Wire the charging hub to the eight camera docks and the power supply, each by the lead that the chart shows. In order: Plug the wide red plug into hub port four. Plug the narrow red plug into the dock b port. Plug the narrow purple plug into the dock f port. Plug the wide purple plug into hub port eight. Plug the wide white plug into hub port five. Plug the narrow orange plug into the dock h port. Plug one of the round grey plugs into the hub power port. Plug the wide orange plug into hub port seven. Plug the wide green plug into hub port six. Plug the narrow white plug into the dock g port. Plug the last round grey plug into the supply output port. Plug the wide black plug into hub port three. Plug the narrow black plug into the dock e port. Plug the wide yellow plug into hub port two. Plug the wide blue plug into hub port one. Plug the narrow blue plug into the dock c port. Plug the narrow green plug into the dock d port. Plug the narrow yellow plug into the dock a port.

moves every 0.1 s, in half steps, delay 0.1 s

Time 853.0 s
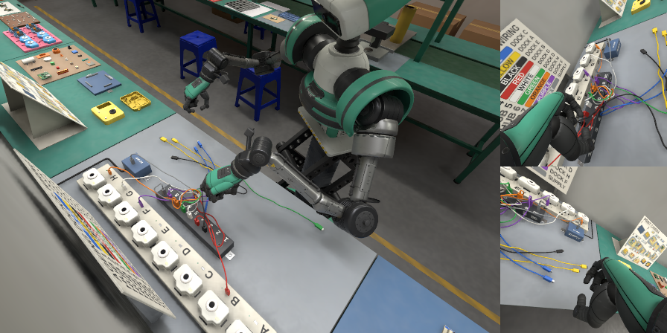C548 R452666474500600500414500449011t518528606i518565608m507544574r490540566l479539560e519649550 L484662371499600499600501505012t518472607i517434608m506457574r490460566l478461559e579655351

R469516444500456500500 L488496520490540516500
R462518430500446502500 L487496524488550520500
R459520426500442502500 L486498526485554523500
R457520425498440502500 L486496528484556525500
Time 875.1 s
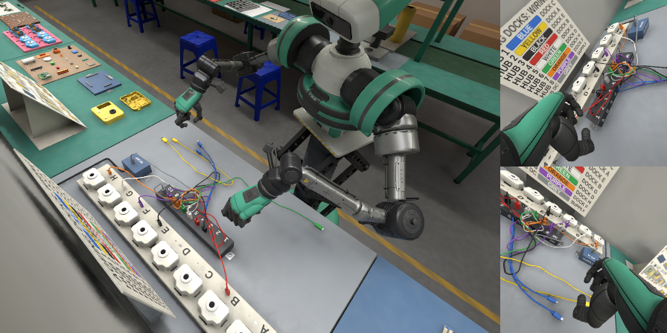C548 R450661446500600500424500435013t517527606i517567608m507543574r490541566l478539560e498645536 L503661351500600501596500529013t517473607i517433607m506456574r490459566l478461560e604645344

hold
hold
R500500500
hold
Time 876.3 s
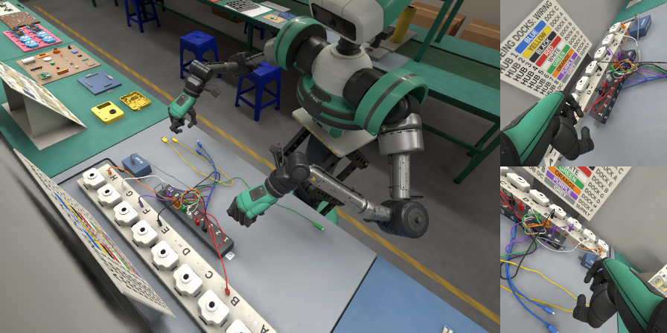C548 R444664444500600500428500430013t517527606i517567608m507543574r490541566l478539560e495644534 L502661354495600492597507525010t517471606i518435607m506457574r490460566l479461559e606647346

R404538565500494500500 L424494596467534522500t500498499i500504499m500500499r500500499l500500499
R412548559 L421494600464534523500t500502501i500498501m500500501r500500501l500500501
R421556553 L422496598464536523500
R436568542500498502500 L425496594466534523500
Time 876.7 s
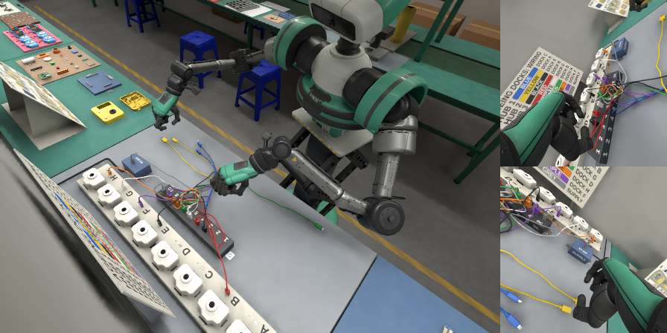C548 R424674458501600500431501428013t517527606i517567608m507543574r490541566l478539560e495642537 L484659375473592470596526495009t517470606i518435607m506457574r490460566l478461560e592653352

R447572536 L427494591468534524500
R464562525 L427494593466534523500
R478542516 L425494594466534523500
R491520506 L427496593467532522500
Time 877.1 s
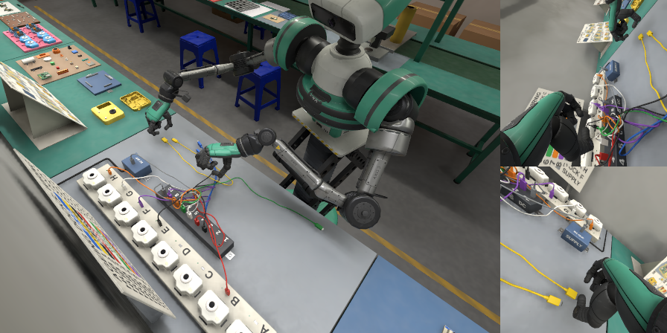C548 R416685463500600500431500427013t517527606i517567608m507543574r490541566l478539560e496644535 L471658391454579460588536469010t517471606i518435607m506457574r490460566l478461560e583655357

R498508502 L433496584471530520500
L450496563478524516500
L467498540486516509500
L486500517493508505500
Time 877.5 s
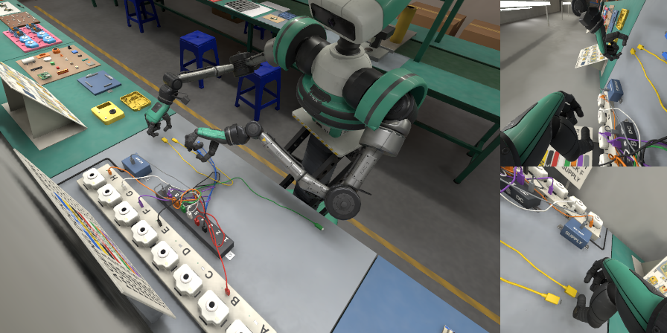C548 R415687464500600500431500427013t517527606i517567608m507543574r490541566l478539560e496644535 L458656407437564457575538446010t517471606i518435607m506457574r490460566l478461560e571655364

hold
hold
L500500498
hold
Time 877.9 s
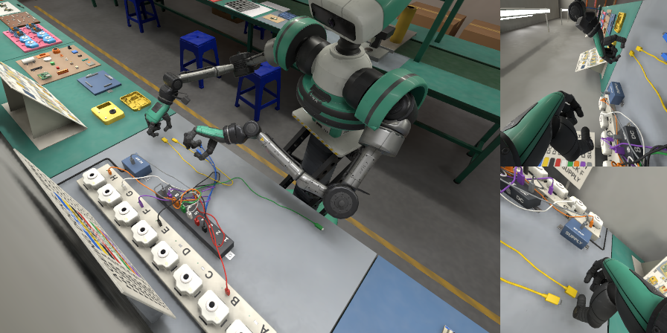C548 R415687464500600500431500427013t517527606i517567608m507543574r490541566l478539560e496644535 L457656408436563457574538445010t517471606i518435607m506457574r490460566l478461560e571655364

hold
L500500498
hold
L500500498
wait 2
R500512500
R500524500500502498500
R500538500
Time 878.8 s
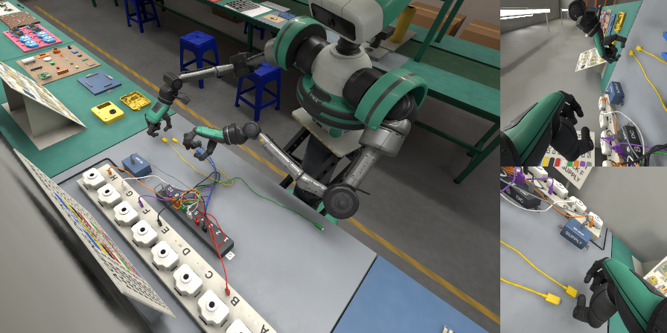C548 R415689464500600500431500427013t517527606i517567608m507543574r490541566l478539560e496645534 L457656407436563457574538445010t517471606i518435607m506457574r490460566l478461560e571655364

R500538500498502500500
R500534502
R500524500
R500516500
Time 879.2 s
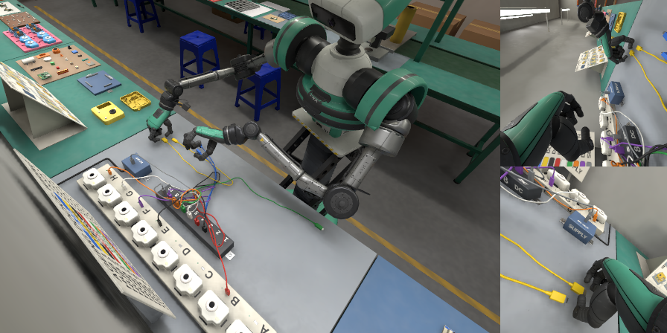C548 R415695464501600500430500428013t517527606i517567608m507543574r490541566l478539560e497647533 L457656407436563457574538445010t517471606i518435607m506457574r490460566l478461560e571655364

R502512500
hold
R502506502
hold
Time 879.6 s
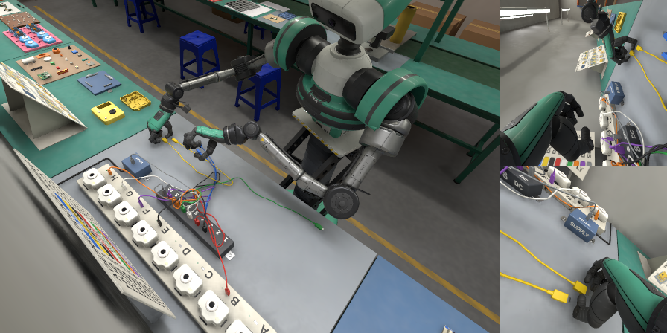C548 R415697464500600499430499428013t517527606i518567607m507543574r490541566l478539560e497648533 L457656407436563457574538445010t517471606i518435607m506457574r490460566l478461560e571655364

hold
Rt500504501i500496501
hold
Rt500504500i500496501
Rt500503500i500496501
Ri500496501
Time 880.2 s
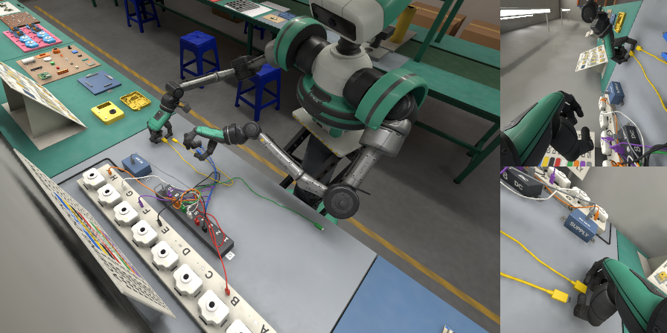C548 R415697464500600499430499428008t517530606i518563607m507543574r490541566l478539560e497648533 L457656407436563457574538445010t517471606i518435607m506457574r490460566l478461560e571655364

Rt500502500i500496500
Rt500498500i500500501
Rt500500499i500498499
Rt501503498i501496498m500500497r500500497l501501498
Rt501505498i501494498
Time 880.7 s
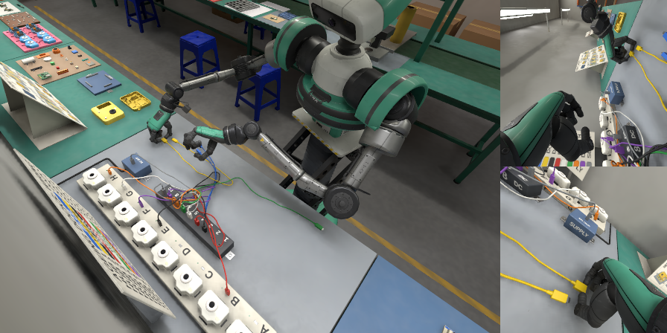C548 R415697464500600499430499428006t517531606i518561607m507543574r490541566l478539560e497648533 L457656407436563457574538445010t517471606i518435607m506457574r490460566l478461560e571655364

Rm500500497r500500497l501500497
Rt500505499m500500497r500500497l501500498
Rt500505498i501494498m500500497l501500498
Rm500500497r500500497l500500498
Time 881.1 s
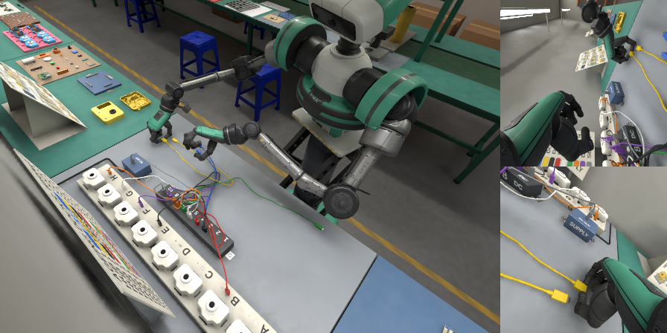C548 R415697464500600499430499428004t518533606i518560607m507544569r490541561l479539556e498648533 L457656407436563457574538445010t517471606i518435607m506457574r490460566l478461560e571655364

R502506500t500505498m500500497l500500498
Rt500507497i501492497m500500497r500501497l500500498
R502500500t501513494i503487494m500501498l500501498
R502492500t501517491i503483491m500501498
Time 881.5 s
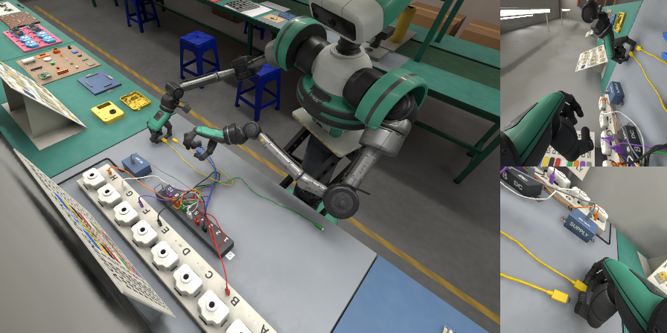C548 R415697464500600499430499428004t518533606i519560607m507544565r490541558l479540553e497648533 L457656407436563457574538445010t517471606i518435607m506457574r490460566l478461560e571655364

R507474497497496495500i502483490r500501498l500501499
R509456494490494492500t502518490i501482489m500501498l500501499
R519444486478488487500r499501499l500501499
R530444476469484481500t503519489l500501499
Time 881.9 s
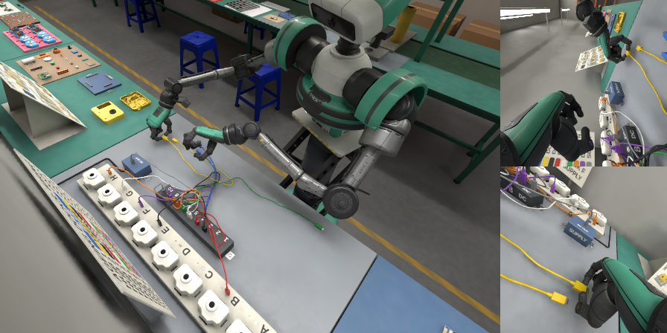C548 R416692463504600495432499426004t517533607i518559608m507545563r490542556l478541552e497646534 L457656407436563457574538445010t517471606i518435607m506457574r490460566l478461560e571655364

R542452466463480474500
R550464459457478470500
R556474457455476470500
R558480457455476472500
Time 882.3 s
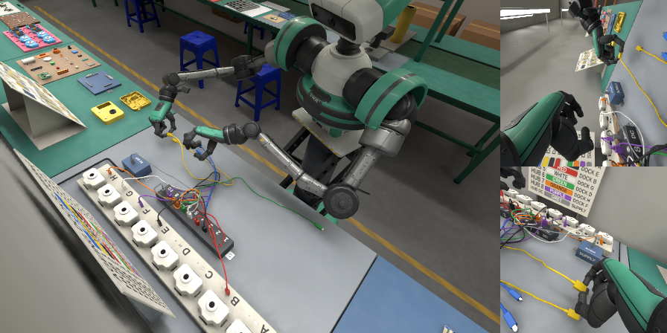C548 R426683455523593471442489419004t517533607i518559608m507545563r489542556l478542551e498647533 L457656407436563457574538445010t517471606i518435607m506457574r490460566l478461560e571655364

R556484457457476472500
R556486457459478473500 L500498502
R557484455459478471500 L502496509
R557484453457478470500 L504492521
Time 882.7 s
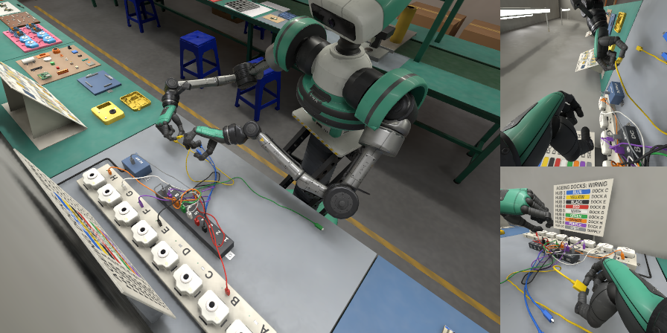C548 R439678444548572450453473416004t518533607i518559608m507545563r489542556l478542551e501655526 L457656408436563457574538445010t517471606i518435607m506457574r490460566l478461560e571655365

R557482453457476470500 L510486549
R559484453457476472500 L513482574e472506535
R556484457459478473500 L514486587e468508542
R551488462462480476500 L509498582500500500500
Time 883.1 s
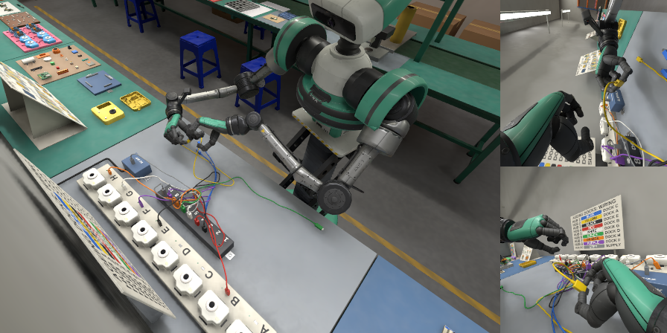C548 R450674436566548442459459419004t518533607i518559608m507545563r489542556l478542551e502660518 L459654418436563457574538445010t517471606i518435607m506457574r490460566l478461560e568656369

R539490471473484482500 L504518560
R525492479482490488500 L498532538
R513494488491494494500 L498532520
R505498497497498497500 L496524509
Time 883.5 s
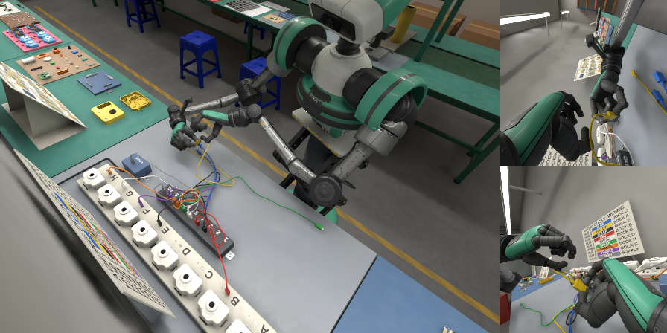C548 R458672430576529442462449423004t518533607i518559608m507545563r489542556l478542551e504663509 L459658430436563457574538445010t517471606i518435607m506457574r490460566l478461560e565659377

hold
L500504502
hold
hold
L500500500
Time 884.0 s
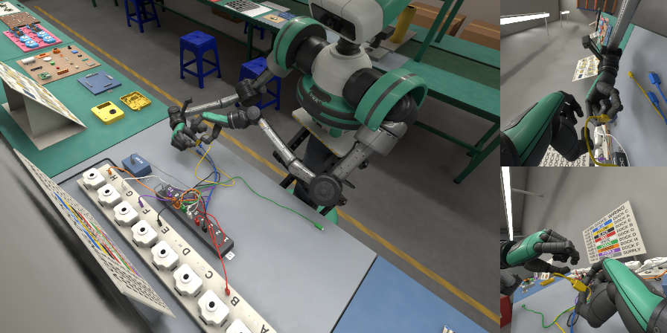C548 R458672430576529442462449423004t518533607i518559608m507545563r489542556l478542551e504663509 L459659430435563457574538444010t517471606i518435607m506457574r490460566l478461560e565659378

L500504502502500500500
L499512506504502501500
L496522509506502501500
L496530511505502503500
L493530513505502503500
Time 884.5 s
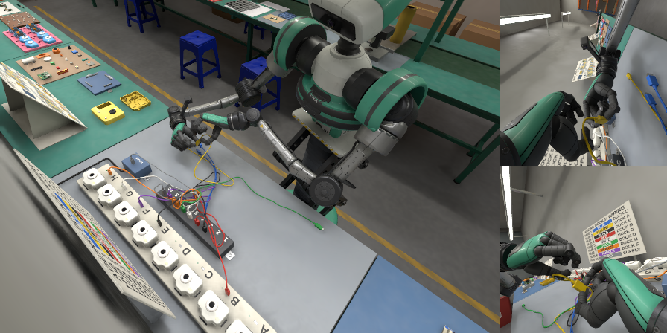C548 R458672430576529443462449423004t518533607i518559608m507545563r489542556l478542551e504663509 L459662431435564459573539445010t517471606i518435607m506457574r490460566l478461560e566660378

L494528511
L492522507502502500500
L495518503
L496512501
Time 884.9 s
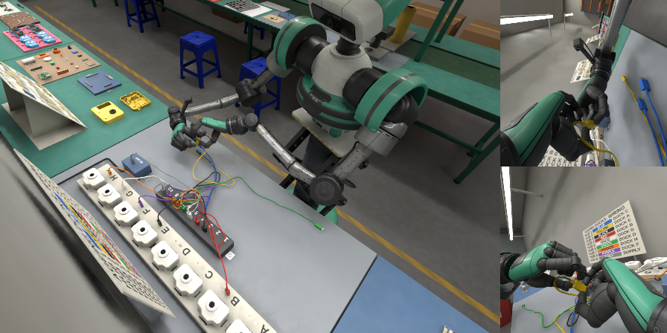C548 R458672430576529443462449423004t518533607i518559608m507545563r489542556l478542551e504663509 L457667434434564462572542445010t517471606i518435607m506457574r490460566l478461560e567662380

hold
L500502500
hold
hold
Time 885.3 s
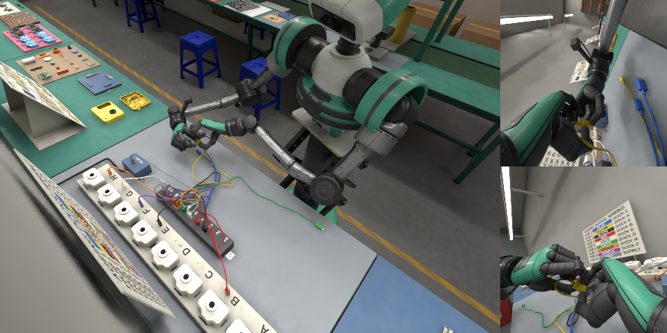C548 R458672430576529443462449423004t517533607i518559608m507545563r489542556l478542551e504663509 L457669434433564462572542445010t517471606i518435607m506457574r490460566l478461560e567662381

hold
Lt500495500i500504500
hold
Rt502519489i504482487 Li500505500
Lt500503500i500505500
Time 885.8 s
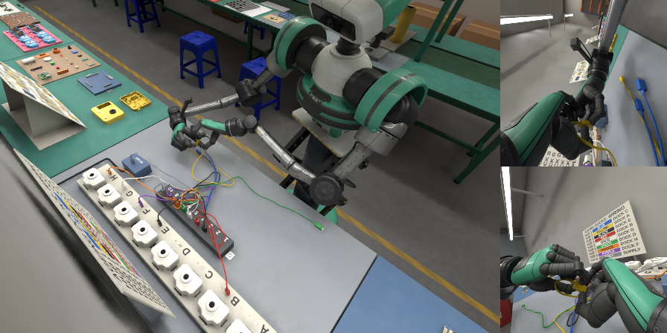C548 R458672430576529442462449423004t517533607i518559608m507545563r489542556l478542551e504663509 L457669434434564462572542445006t517468606i518437608m506457574r490460566l478461560e567662380

Li500505500
Li501505500
Li500505500
Li500505500
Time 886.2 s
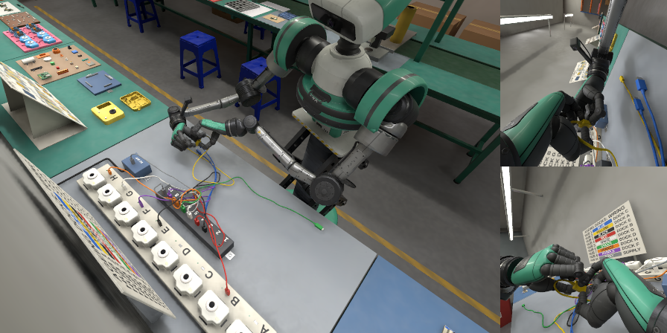C548 R458672430577529443462449423004t517533607i519559608m507545563r489542556l478542551e504663509 L457669434434564462572542445005t517470606i518443608m506457574r490460566l478461560e567662380

Li500505500
Li501505499
Lt500497499i500502498
Lt501490496i502508494m500500498r500500498l501500498
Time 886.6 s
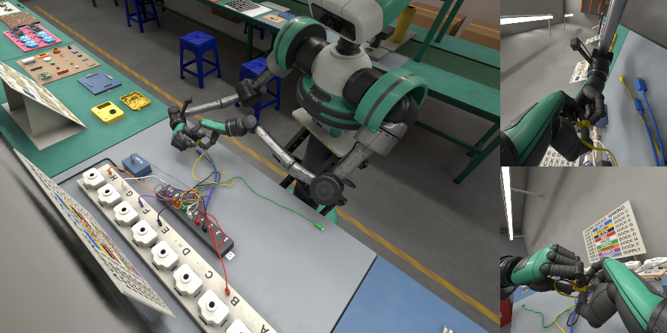C548 R458672430576529443462449423004t517533607i519559608m507545563r489542556l478542551e504663509 L457669434433564462572542445003t517471606i519448608m506457574r490460566l478461560e567662381

Lt502482492i503515489m500500497r500500497
Lt503478488i505520485m500500497r500500497l501500497
Rt504518490 Lt503478487i505521483m500500497r500500497
Lt503478486i505522482m500500497r500500497l500500498
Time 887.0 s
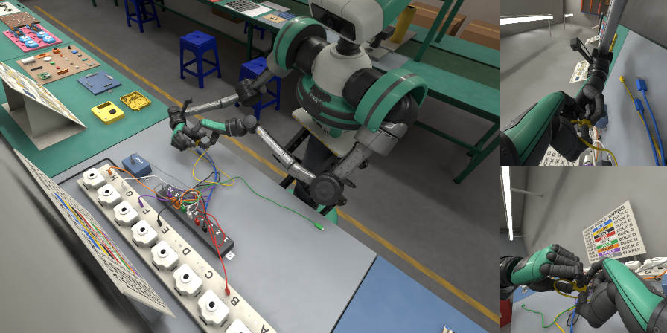C548 R458672430576529442461449423004t517533607i519560608m507545563r489542556l478542551e504663509 L457669434433564462572542445000t517466607i519447609m506457571r490460563l479461558e567662381

Lm500500497r500500497l500500498
Li505523481m500500497r500500497l500500498
hold
Rt502514493i502486491 Lt503478485m500500497r500499497l500499498
